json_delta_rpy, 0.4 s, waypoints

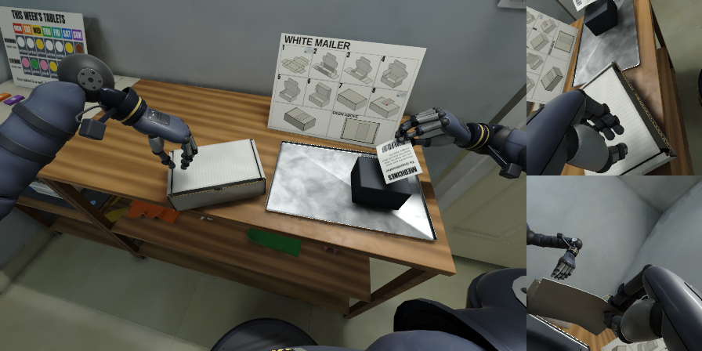R 444 -449 157, 33 81 -50, 18 46 87, 0, tips 15 42 123, 21 53 126, 4 53 126, -12 47 122, -28 49 109. L 518 88 136, 1 11 -99, 3 99 11, 10, tips 15 -34 124, 21 -59 126, 4 -60 125, -13 -60 122, -27 -62 109. Base. Head -14 50. Camera 125 -19 517, 62 -16 -77, -24 -97 0

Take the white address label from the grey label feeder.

{"right": {"position": {"x": 51.1, "y": 140.4, "z": 7.8}, "rotation": {"roll": -0.4, "pitch": 0.3, "yaw": 7.7}, "thumb": {"thumb_x": 1.9, "thumb_y": 13.1, "thumb_z": -5.1}, "index": {"index_x": -0.6, "index_y": -10.3, "index_z": -4.2}, "middle": {"middle_x": 0.5, "middle_y": -5.4, "middle_z": -2.4}, "ring": {"ring_x": 0.0, "ring_y": 0.7, "ring_z": 0.0}, "little": {"little_x": 0.1, "little_y": 0.0, "little_z": 0.0}}, "left": {"position": {"x": 0.2, "y": 0.2, "z": -0.2}, "thumb": {"thumb_x": 0.1, "thumb_y": 0.1, "thumb_z": 0.0}, "index": {"index_x": 0.0, "index_y": 0.4, "index_z": 0.2}, "middle": {"middle_x": 0.0, "middle_y": 0.1, "middle_z": 0.0}, "ring": {"ring_x": 0.0, "ring_y": 0.1, "ring_z": 0.0}, "little": {"little_x": 0.0, "little_y": 0.1, "little_z": 0.0}}}
